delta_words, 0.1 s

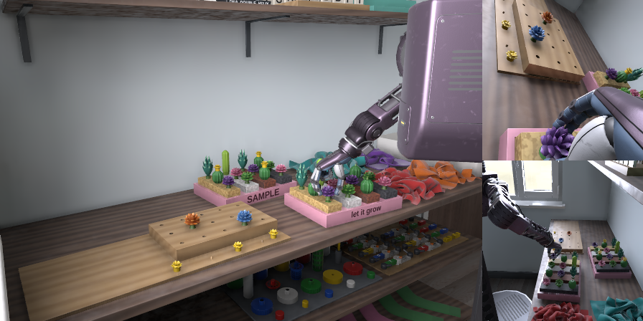R 228 361 1016, 0 100 -4, -98 0 18, 31, tips 12 16 104, 20 59 106, 5 61 105, -9 35 47, -18 35 42. Base. Camera 1227, -1 26 97, 100 2 0

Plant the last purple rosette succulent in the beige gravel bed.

R right 1 down 8 away 1 tipaway 0 close 15t502515497i500493498m500492498r500500500l500500500 B500500500
